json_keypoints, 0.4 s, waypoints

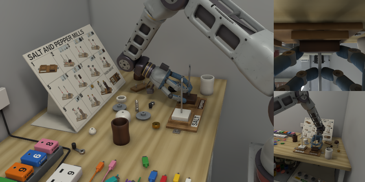R 618 -315 904, -89 -1 -46, 2 -100 -1, 49, tips 19 -32 146, 18 34 147, -18 9 141, -18 -8 141. Base. Camera 435 616 1376, 34 -83 -44, -93 -36 -6
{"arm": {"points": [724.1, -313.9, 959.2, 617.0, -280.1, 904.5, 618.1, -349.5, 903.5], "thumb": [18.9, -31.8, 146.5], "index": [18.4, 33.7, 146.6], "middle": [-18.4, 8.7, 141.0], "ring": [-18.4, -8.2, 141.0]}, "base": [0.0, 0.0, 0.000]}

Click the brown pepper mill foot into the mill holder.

{"arm": {"points": [724.4, -314.2, 943.2, 617.4, -288.0, 888.5, 618.3, -342.2, 887.7], "thumb": [18.4, -5.8, 138.4], "index": [18.4, -3.3, 134.5], "middle": [-18.4, -0.4, 136.7], "ring": [-18.4, 1.0, 136.8]}}
